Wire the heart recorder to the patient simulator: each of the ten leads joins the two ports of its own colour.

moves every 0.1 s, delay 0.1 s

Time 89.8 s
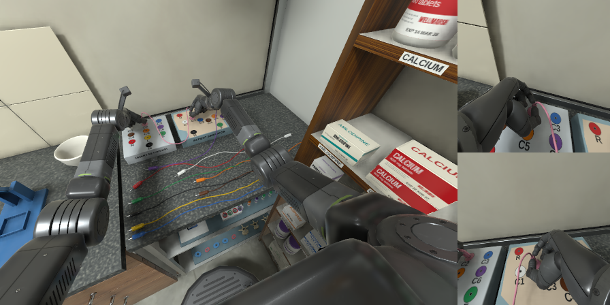C549 R458615411432573495492499600001t518534607i519557608m507544569r490540561l480539555e531593321 L410615400539573556582500442001t518465607i519443608m507456569r490460561l479460556e424589281

R500509500 L500508499
R500511499m500500497r500501498l500501498 L500510499m500500497r500499497l500499498
R500513498 L501512499
R500514499 L501514499
R500516499498500499500t501525482m500501498r499501499l500501499 L500515500i505523484m500499498r499499499l500499498
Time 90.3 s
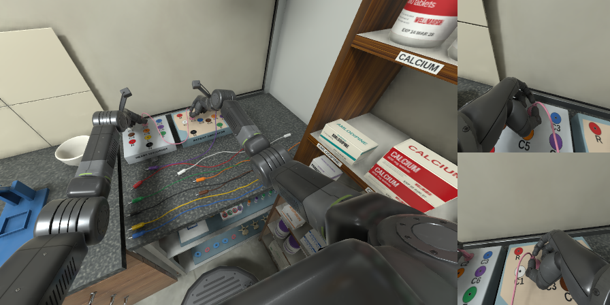C548 R458615412432573496492498600001t520534607i519557608m507544564r491541558l479540552e530593322 L409616402539572557582501442001t519466607i519443608m507456565r491459557l479460553e424588283

Ri504478486
hold
Rr500501499l500501500 Lt502477484r500498499
Lt503481488i504518489
Lt499502503i499498504m500501511r500502510l501502509
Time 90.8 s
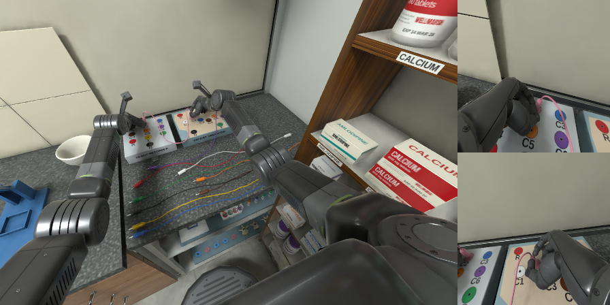C548 R458616413431573496492498600002t520534607i519556606m507545562r490542557l478541551e531593322 L408619401539573556582500442000t518460603i520449604m507455563r490458556l478459551e424589282

R500515499 Lt499498503i499500503
hold
R500516498
Lt501499500i500499501
R500517498 Lt502490494i502508496m500500499r500499498l500500498
Lt503482488i503515490m500500497r500500497
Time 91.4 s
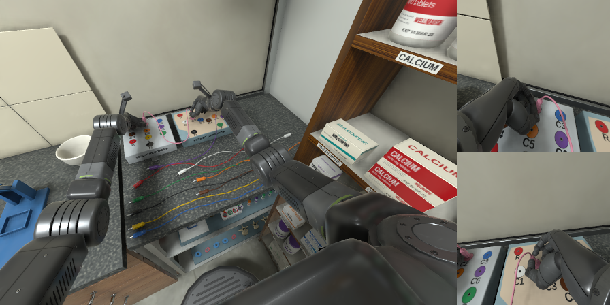C548 R458616413431573496492498600002t520534607i519556606m507545562r490542556l478542551e531593323 L408619401539573556582500442000t517460606i519449606m507456574r490460566l479461560e424589282

Lt504478484i504519486l500500497
R500515499i505477484r500501499 Lm500500497r500500497
Lm500500497r500500497l501499498
Rt499523484i506476481 Lt504479485m500500497r500500497l501499498
Lm500500497r500500497l501499498
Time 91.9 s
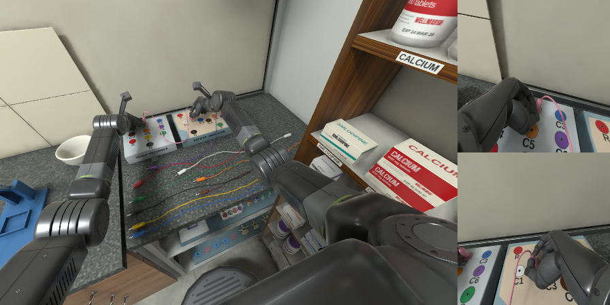C548 R458617413432573496492498600001t522535606i518558609m507545562r490543556l478542551e531593322 L408619401539573556582500443000t518459604i520449605m507456570r490460562l479460556e424589282

Lm500500497l500500498
Lm500500497r500499497l500500498
L506501503m500500497l500500498
L504500501r500499498l500499498
L501499498500500500500t504479486i504519487m500499498
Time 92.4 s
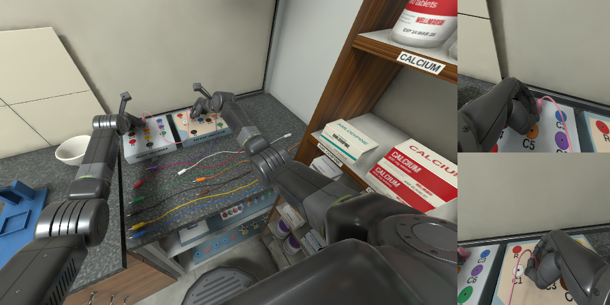C548 R459618413432573496492499600001t522535606i518557608m507545562r490543556l478542551e531593322 L408619400539573556582500443000t518459604i520449606m507456565r490459558l479460553e424589282

L501499498t502486491i502512492m500500501r500500501l500500501
L501499499t501500498i500499498m499500506r500500504
Lt500510501i498488501m499501509r500501508l500501505
Lt500512502i498487502m500500509l500501503
Rt498523485i506476480 Lm500501504
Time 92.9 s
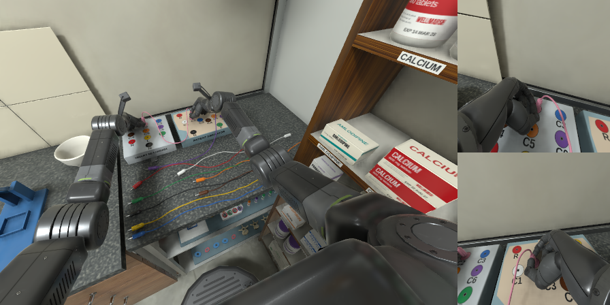C548 R458618412432573496492499600001t522535606i518557608m507545562r490543556l478542551e530593321 L408619399539573556582500442000t518460604i519446605m506456569r490459561l478460554e423591280

Lt500505501m500500502r500500502l500500502
hold
L500498499
L502493502l500500501
L504488505
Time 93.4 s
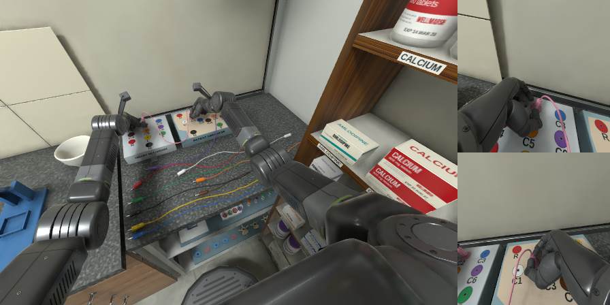C548 R458618412432573496492499600001t522535606i518557608m507545562r490543556l478542551e530593321 L408618399539573556582500443009t518470607i518436608m506457574r490460566l478460558e423591280

L506484507e498486508
L506485507499500500500l501501501e497485507
L503490504e498489504
Rt498523486i506476479
hold
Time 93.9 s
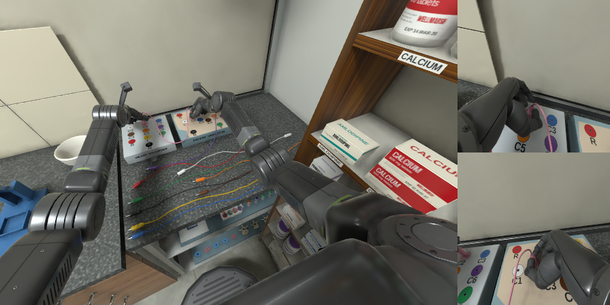C548 R458618412432573495492499600001t522535606i518557608m507545562r490543556l478542551e530593321 L411613402539573556582500443009t518470607i518436608m506457574r490460566l479461559e423585283

hold
hold
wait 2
L500499500
hold
hold
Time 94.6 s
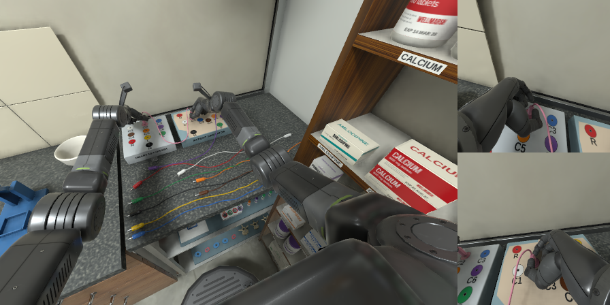C548 R458618412432573495492499600002t522534606i519557608m507545562r490543556l478542551e531593321 L410613402539573556582500443009t518470607i518436608m506457574r490460566l479461559e423585283

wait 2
L499500498t500497500i500503500
Lt500495500i500505500
Rt498523487i506476479
Li501505500
Li501505500
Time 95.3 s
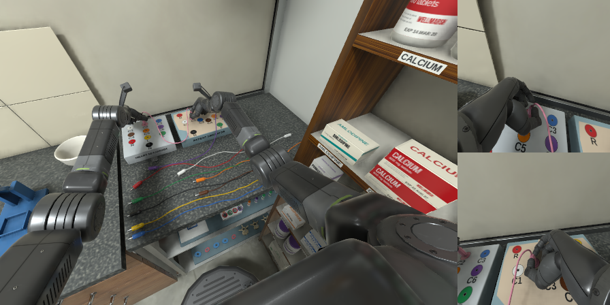C548 R458618412432573495492499600002t522534606i519557608m507545562r490543556l478542551e531593321 L410613402539573556582500443003t518466607i518440608m506457574r490460566l479461559e423585283

Lt500499500i501505500
Lt500498500i500505500
Lt500497500i500505500
Lt500497500
L500499499t500497500i501505499
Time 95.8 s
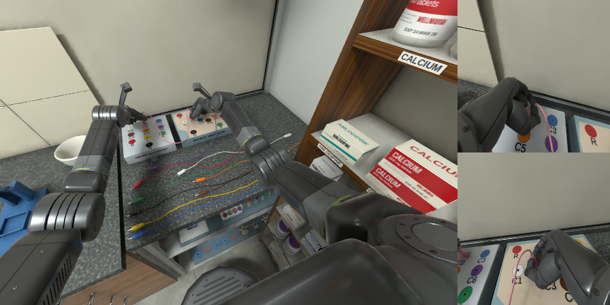C548 R458618412432573495492499600002t522534606i519557608m507545562r490543556l478542551e531593321 L410613402539573556582500443000t518463607i519447609m506457574r490460566l479461559e423585283

Lt500496500i501506498
Lt500495499
Lt500496497i501505496
Lt501490493i502511492m500500498r500500497l500500498
Lt501487492i503513491m500500497
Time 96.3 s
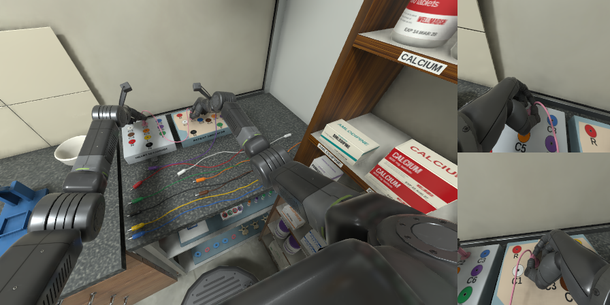C548 R458618412432573495492499600002t522534606i519557608m507545562r490543556l478542551e531593321 L410613402539573556582500443000t518462607i519448609m506457574r490460566l479461559e423585283

Lm500500497r500500497l501500497
Lt501488493m500500497r500500497
L499500499m500500497r500500497l501499498
L498501498m500500497r500500497l500500498
Lm500500497r500500497l500500498
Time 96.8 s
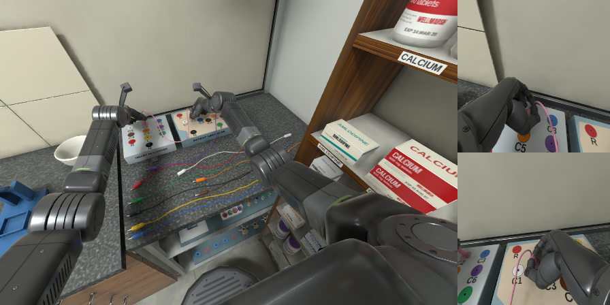C548 R458618412432573495492499600002t522534606i519557608m507545562r490543556l478542551e531593321 L410613402539573556582500442000t518462606i519448608m506457569r490460561l479460555e423585283

L498503498m500500497l500500498
Rt497523487i506476478 L498505498t501485491i503514490m500500497r500499497l500499498
L499507498t502483490i504516489m500500497l500499498
L499510499t502481488i504518487m500499498
L500512499t503479487i505520485m500499498r499499499l500499499
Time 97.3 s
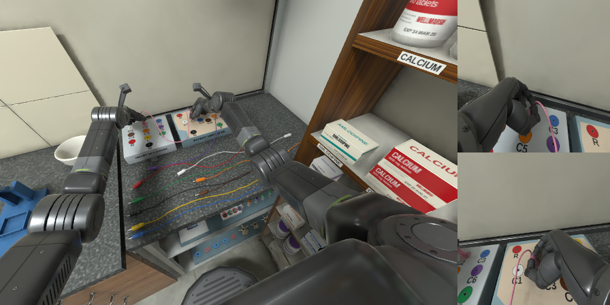C548 R458618412432573495492499600002t521534607i519557608m507545562r490543556l478542551e530593321 L409613402539573556582500442000t518461605i519449607m506456564r491459557l479460552e422586283

L500513498t502481488i504518487m500499499
L500514498t502481488i504517488r499498499
hold
Lt502480488i504517488
Lt502480487i504518487
Lt502479487
L499512497t502479486i504519486
L500508498t503478485
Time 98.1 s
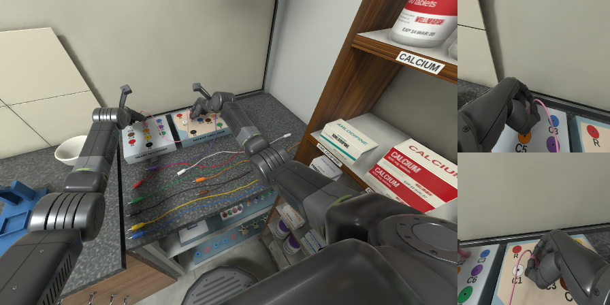C548 R458618412432573495492499600002t521534607i519557608m507545562r490543556l478542551e530593322 L409614403539572557582501442000t519460604i520451605m506455563r490457556l478459551e422585283

L501504498i505519485
L502506499
L501509499
L500511499
L499513498
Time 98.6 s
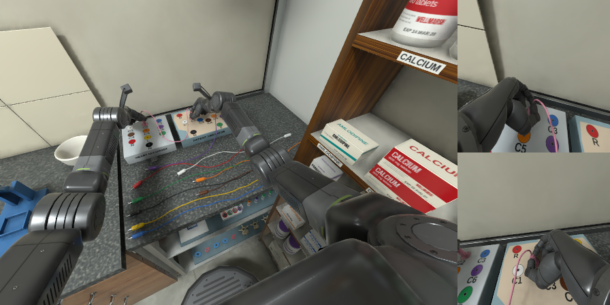C548 R458618412432573495492499600002t521534607i519557608m507545562r490543556l478542551e530593321 L410614403539573556582501442000t519460605i520451606m506455563r490457556l478459551e423585283

L499514497l500499499
L500515496
hold
L501511498
Rt497522488i506476477
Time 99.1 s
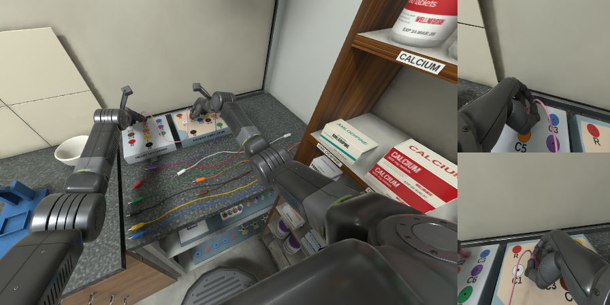C548 R458618412432573495492499600002t521534607i519557608m507545562r490543556l478542551e530593321 L410615403539573557582501442000t519460605i520451605m506455563r490457556l478458551e423586283

L500511498
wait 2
R500503498500500500500 L500505498499500500500
R500500499t499517492i505480484 L500501498500500500500
R500499499t499506498i501492496 L500500499t502485490i503512491m500500502r500501502l501501502
Rt500500499i500501500 Lt500499498i500497499m500500504r501503504l501501503
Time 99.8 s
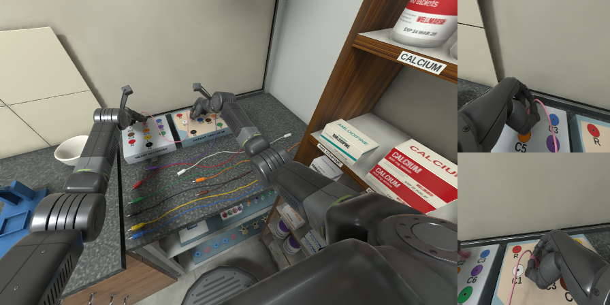C548 R458618412431573495492499600002t521533607i519556607m507545562r490543556l478542551e530593321 L410615402539573556582501442000t519460605i520451606m506455563r490457556l478458551e423586282

Rt500499499i500502500 L500500498t499509503i498486502m500502508r500502508l501503506
Rt500498500i500503500 Lt499512502i498484502m500501509r500501507l501502507
Rt500497501i500503500 Lt499513503i497484503
Rt499495500i499506500m500500502r500499501l500499501 Lt500505500i499494501m500500502r500500502l500500503
Rt498496500m500499506r500499502l500499504 Li500500501m500500502r500500501
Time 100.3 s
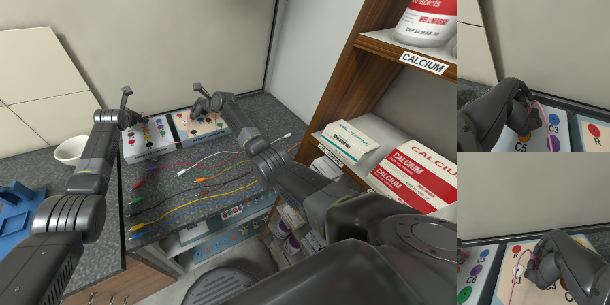C549 R459618412432573495492499600006t521531607i519559607m507545562r490543556l478542551e531594320 L410615402539573556582501443009t518470607i518435607m507457573r490460565l479461558e423587282

Rt498499499m500498507r500498506l500499503 Li500502500r500500501
Rm500499507r500499504l501498505 Lt500499500
Rt499502499m500500506r500499507l500500503 L500497498
R501497499t499501500r500499505l500500503 L499490496500501502500
R501496499r500499503l500500502 L497481492501502504500
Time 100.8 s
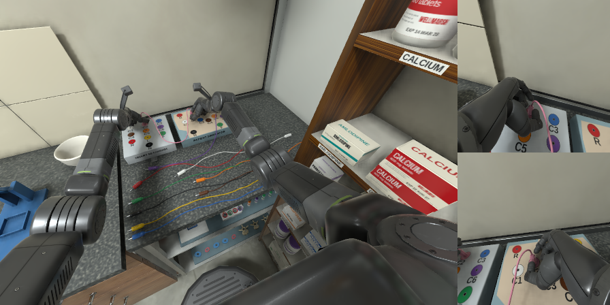C549 R459618412432573495492499600010t519529606i518564607m507543571r490541562l478539556e531594320 L410615402539573556582501442010t518471606i517435608m507457575r490460566l479461559e423587281

R501495499r500500502 L496477488504503509500
R501494498m499500501l501500501 L495480484506505513500
R501493498l501500501 L496486482508506516500
R502493499 L496488482509505517500
R502492499 L498492482509504517500
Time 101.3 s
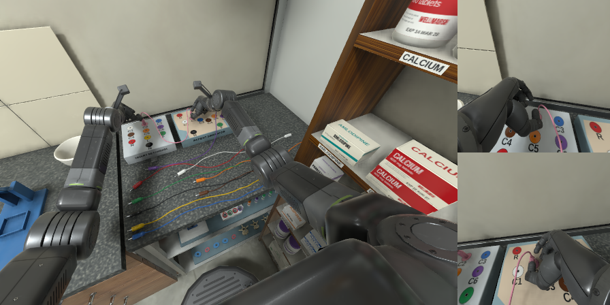C549 R459616412432573495492499600009t518529607i518564607m506543574r490540566l479540559e531594320 L408606396530575560576519438010t518471606i517435608m507457575r490460566l479461559e418595275

R503490499 L499493482508504517500
R503489499 L501495481506503517500
R504488499 L503496480505502518500e489513480
R504488499 L506499479503501519500e490512480
R504488499 L508500478501500519500e494512483
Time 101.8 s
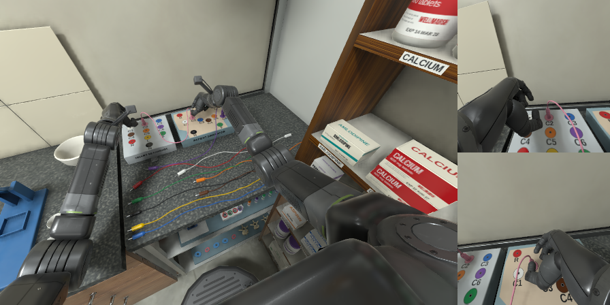C549 R460612412432573495492499600009t518529607i518564607m506543574r490540566l479539559e532593321 L407603387510573568562549438010t518471606i517435608m507457575r490460566l479461559e413605264

R504487499 L511502478498499518500
R504487499 L512503479495498518500
R504486499 L514504480493497517500
R504487499 L515504481491497516500
R504486500 L516505481489497516500
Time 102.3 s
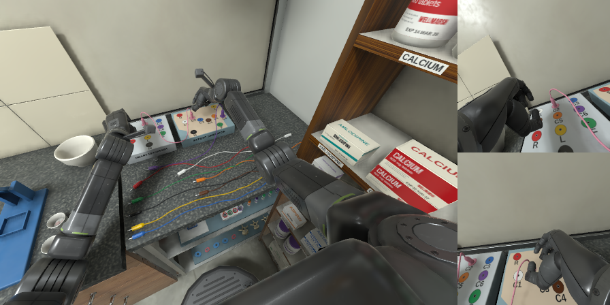C549 R462606412432573495492499600009t518529607i518564607m506543574r490540566l479539559e534592322 L411605377484575564545563437010t518471606i517435608m507457575r490460566l479461559e413610257

R504486499 L516505482488497515500
R504487499 L516506483488497514500e499495505
R504487499 L516506484487498513500e498494507
R503487499 L514505484487498513500e501495507
R503487499 L515507484486499513500
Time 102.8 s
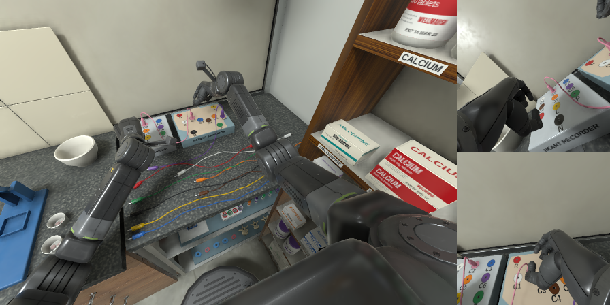C549 R464600412432573495492499600009t518529607i518564607m506543574r490540566l479539559e534590324 L418608367461579547532559426010t518471606i517435608m507457575r490460566l479461559e413610258

R504486499 L514506485486500512500
R504487499 L513507485485501511500
R503488499 L512508485485502511500
R502489499 L511509485485503511500
R502489499 L510509485485505510500
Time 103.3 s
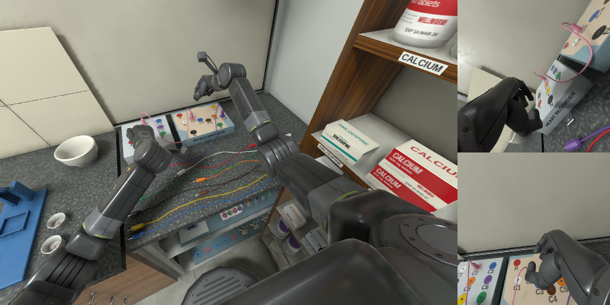C549 R466594412432573495492499600009t518529607i518564607m506543574r490540566l479539559e535588325 L424612359444578527520544412010t518471606i517435608m507457575r490460566l479461559e415609260

R502490499 L508509486485505510500
R502491499 L507511487485506509500
R502492499 L505513488486507509500
R501493499 L504516488486508508500
R501494498 L503518489487508508500e495498499
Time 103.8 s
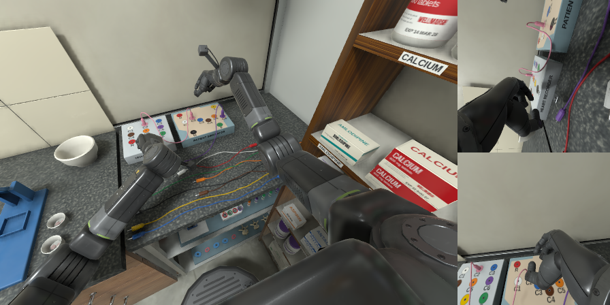C549 R467590412432573495492499600009t518529607i518564607m506543574r490540566l479539559e535586326 L428618352432572513504522402010t518471606i517435608m507457575r490460566l479461559e415608261

R500496498 L503518492490506506500e496499499
R500496499 L501517495495503505500
R500498499 L501511497498501502500
hold
hold
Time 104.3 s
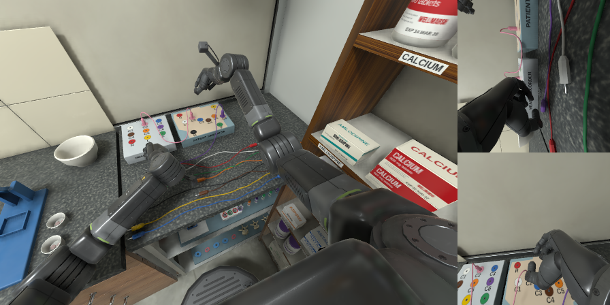C549 R467588412432573495492499600009t518529607i518564607m506543574r490540566l479539559e536585326 L429627348426567509494507400010t518471606i517435608m507457575r490460566l479461559e414609260

hold
L500506500500499500500
L500513500500498500500
L500515499500498500500
L500511498t500498500i501503500
L500506497t500499499i500502499m500500499
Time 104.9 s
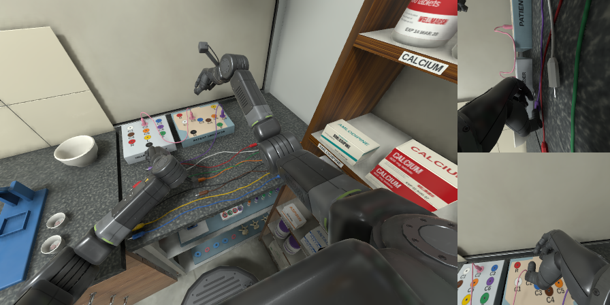C549 R467588412432573495492499600009t518529607i518564607m506543574r490540566l479539559e536586326 L429631348426567507496507400010t518471606i517435608m507457575r490460566l479461559e415610259

L500502497t500496498i501505498m500500498r500500498l500500499
Lt502493497i501507496m500500497r500500497l500500497
Lt502494498i501506497m500500497r500500497l501500497
L500500498t502493498i501506498m500500497r500500497
Lt502493498m500500497r500500497l501499498
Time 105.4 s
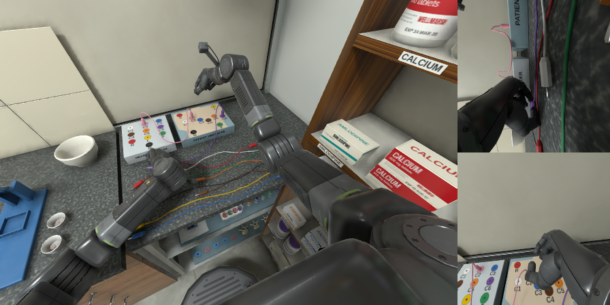C549 R467588413432573495492499600009t518529607i518564607m506543574r490540566l479539559e535586326 L429632348426567507497507400002t517466604i519441605m507457572r490460563l479461557e416610259

Li501506499m500500497l501500498
Lt502493497i501507498m500500497r500500497l500500498
Lt502492497m500500497l500500498
Li501508497m500500497r500499497l500500498
Lm500500497l500499498
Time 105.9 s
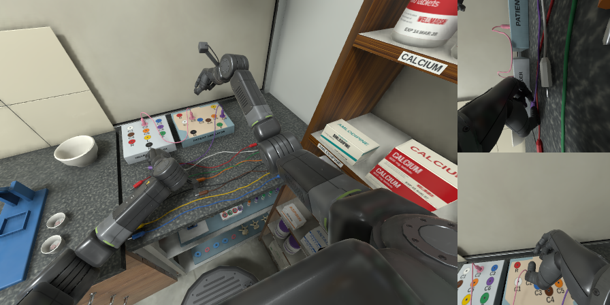C549 R467588413432573495492499600009t518529607i518564607m506543574r490540566l479539559e535586326 L429632348426567507497507400001t517465605i518441606m507457567r490460559l479460554e415610259

hold
L499499498
R500498499500501500500 L499491498501499498500t502491496m500499499r500499499l500499499
R501498499501502500500 L499480499502498496500
R502499498501502500500e506503499 L500470502503496491500t501494497i501506498m500499499l500499499
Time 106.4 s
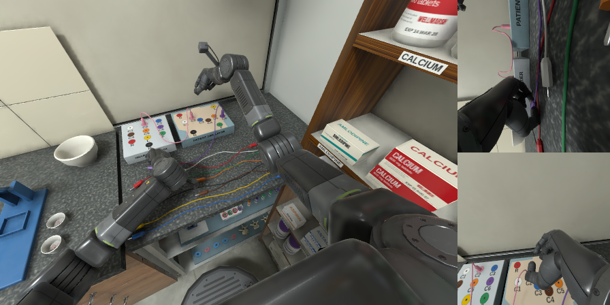C549 R467588413432573496493499600009t518529607i518564607m506543574r490540566l479539559e535586326 L429631348427568507497507400001t517465606i518441607m507457564r490459557l479459552e415610259

R503500498502503501500e509504500 L500466506504494486500t501496498i501503499m500499499r499499499
R504499499502505501500 L499466511505493483500
R504501498502505501500e508507498 L499470515506493483500
R504502498503506501500e508509497 L498475516506493483500m500500501
R505502498503506502500 L498477517506493483500
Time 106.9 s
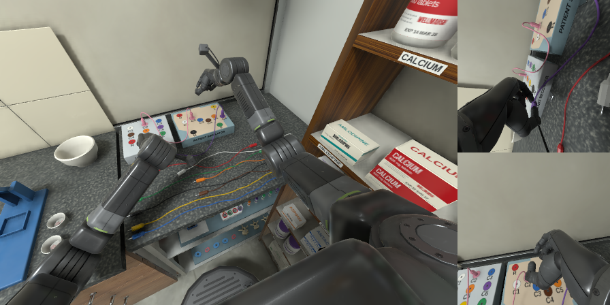C549 R468588413431572501499497600009t518529607i518564607m506543574r490540566l479539559e539589325 L429618351441581506508513401002t518465606i519442607m507455563r490458556l478458551e417607264

R505502498503506502500 L497479518507494483500
R506503498502507502500 L497481519507494484500e504490512
R507504498502507501500 L497483520507494484500e499486512
R507504498502507501500 L498484520506494483500e496483512
R508505498501507501500 L497486520506494483500e494483511
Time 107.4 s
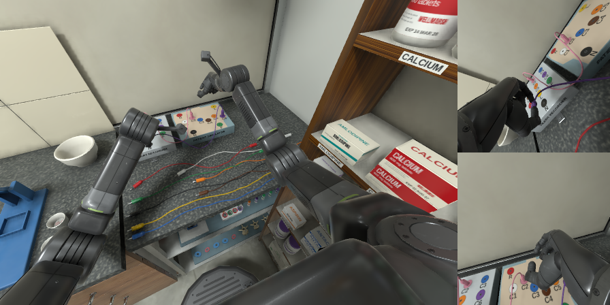C549 R472590413430570514511492599009t518529607i518564607m506543574r490540566l479539559e542595322 L429607362470595511526519405002t518465606i519442607m507455564r490458556l478458551e419602270

R508505498500507501500 L497487521507494483500e495485510
R510506497499507500500 L496489521507494483500e499489509
R510506497499507500500 L497490520507494483500e504492508
R512507497498507500500 L498493520506494483500e502491507
R513506498498507500500 L497493521507494483500e499489507
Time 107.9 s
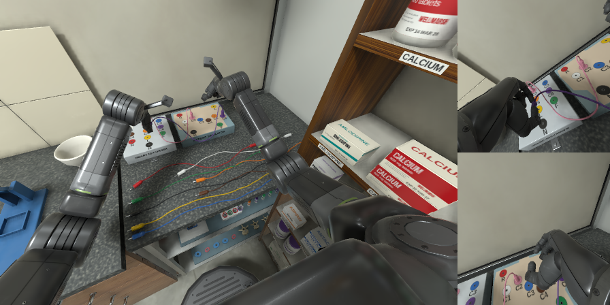C549 R477594412431569522524492597009t518529607i518564607m506543574r490540566l479539559e543599319 L429602374498598520542519411002t518465606i519442607m507455564r490458556l478458551e419595275

R515506500497507499500 L496495521507493483500e500491506
R517505501496507499500 L497498520507493483500
R518503502497506499500 L498500519506494483500i500504498
R519503503497505499500 L497502519506494483500
R518503503498504498500 L496505517507493484500
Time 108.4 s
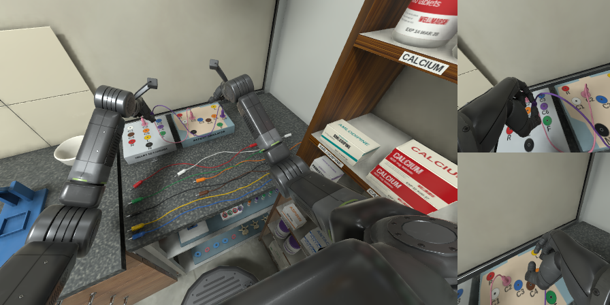C549 R485597413435571527536497593009t518529607i518564607m506543574r490540566l479539559e545601318 L429600386524592531557513419002t518465606i519442607m507455564r490458556l478458551e420591278

R516503503498504499500 L497509516507493484500
R512503502498503499500 L497515514506493483500
R509503502499503499500 L497519512506493484500
R506502501 L498521507505495488500
R503502500500502500500 L498518503503497493500
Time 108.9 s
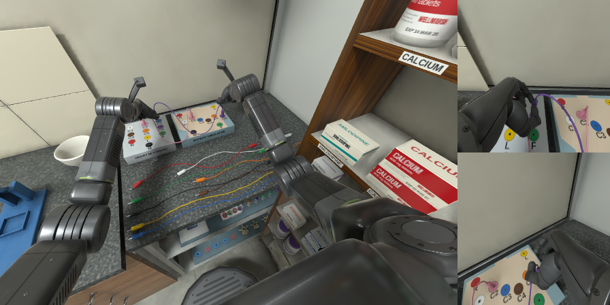C549 R492599415438573529541500591009t518529607i518564607m506543574r490540566l479539559e547601318 L428606395545577545568502427002t518465606i518442607m507455564r490458556l478458551e424592279

L499511500
hold
R500499498
hold
hold
hold
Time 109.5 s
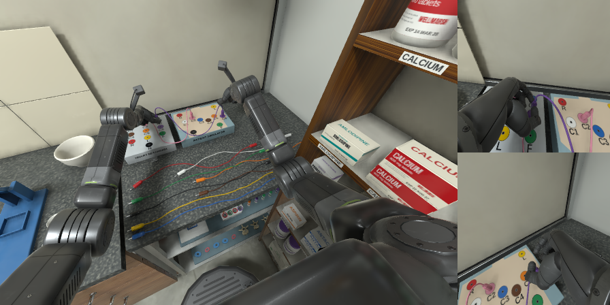C549 R493601416438573530543500590009t518529607i518564607m506543574r490540566l479539559e548602317 L428611396548573548570500429002t518465606i518442607m507455564r490458556l478458551e425594278

R499498499
L500498498
R499498498
L499498498
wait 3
L500501499502500502500
L500503499504500504500
L500506499504500504500
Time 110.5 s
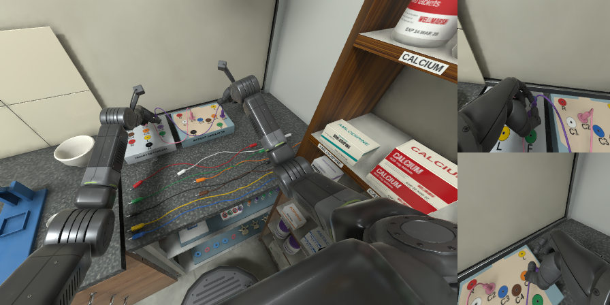C549 R493600416438573530543500590009t518529607i518564607m506543574r490540566l479539559e548602317 L428611396548573548570501429002t518465606i518442607m507455564r490458556l478458551e425595278

L500508499
L500507499501500501500
L500505499
L500504498
L500503498
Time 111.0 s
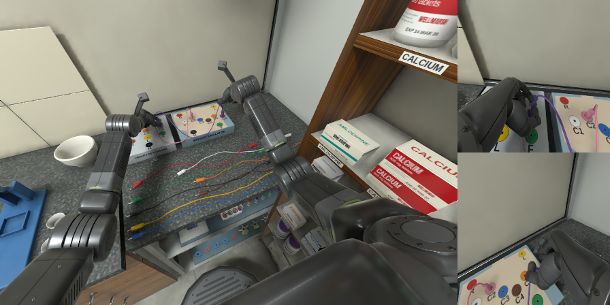C549 R493600416438573530543500590009t518529607i518564607m506543574r490540566l479539559e548602317 L428615397545573551570507429002t518465606i518442607m507455564r490458556l478458551e426597276

hold
hold
hold
hold
hold
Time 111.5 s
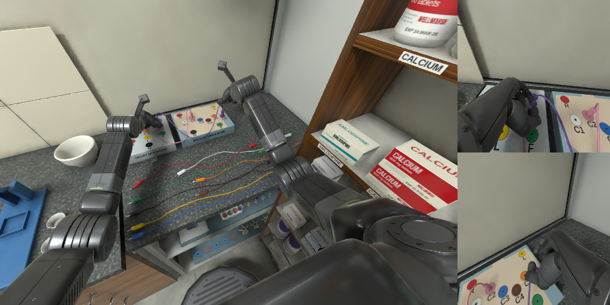C549 R493600416438573530543500590009t518529607i518564607m506543574r490540566l479539559e548602317 L428616396545573551570507429002t518466606i518442607m507455564r490458556l478458551e426597276

hold
hold
Lt500493497i501506498
L499499499t500492496i501507497
L499501499m500500499r500499500
L499502499t501490495i502509495
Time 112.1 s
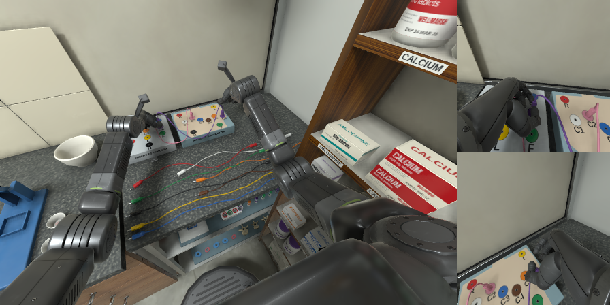C549 R493600416438573530543500590009t518529607i518564607m506543574r490540566l479539559e548602317 L428616397545573551570507429002t518465606i518442607m507455564r490458556l478458551e426597276

L500503499t501491496i502508496
L500504499t501489495i502509495
L499505499t501487494i502511494
Lt501486492i502512493
L499504498t501484491i502514492
